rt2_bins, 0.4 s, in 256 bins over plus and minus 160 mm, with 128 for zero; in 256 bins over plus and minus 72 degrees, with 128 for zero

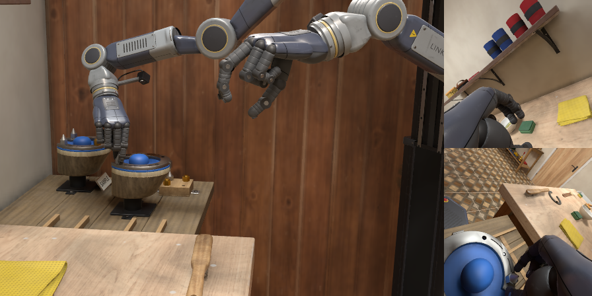R 484 -408 145, 0 0 -100, 2 100 0, 13, tips 15 27 124, 15 67 125, 6 43 74, -10 40 66, -21 39 60. L 453 168 361, 50 -7 -87, -86 7 -50, 36, tips 15 -21 125, 24 -72 125, 6 -72 125, -10 -40 66, -21 -39 59. Base. Camera 847 976 501, -40 -89 -23, -91 41 2

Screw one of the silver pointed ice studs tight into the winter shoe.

0 128 128 128 128 128 130 222 128 128 128 128 128 128 128 128 128 128 128 128 128 128 128 128 128 128 128 128 128 160 128 128 128 128 128 128 128 128 128 128 128 128 128 128 128 128 128 128
